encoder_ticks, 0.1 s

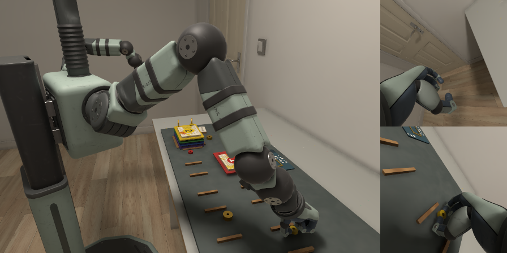R joints 153 44 -67 102 -42 -3 -46, 319 -597 18, 1 0 -100, 97 -24 1, 6, tips 15 25 90, 15 52 91, 6 36 58, -8 34 52. L joints 152 62 33 111 58 5 -39, 502 370 136, 0 0 -100, -99 -17 0, 17, tips 14 -19 90, 14 -60 91, 6 -36 63, -8 -34 56. Torso joints 630. Base. Camera -121 -791 469, 55 74 -39, 80 -60 -2
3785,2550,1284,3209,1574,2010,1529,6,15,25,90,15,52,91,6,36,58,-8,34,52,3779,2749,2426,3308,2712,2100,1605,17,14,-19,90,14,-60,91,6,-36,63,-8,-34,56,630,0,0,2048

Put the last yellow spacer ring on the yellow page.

3792,2475,1271,3265,1558,2014,1554,0,15,31,88,16,45,88,6,36,56,-8,34,51,3777,2750,2426,3307,2709,2101,1605,18,14,-18,90,14,-60,91,6,-36,63,-8,-34,56,631,0,0,2048
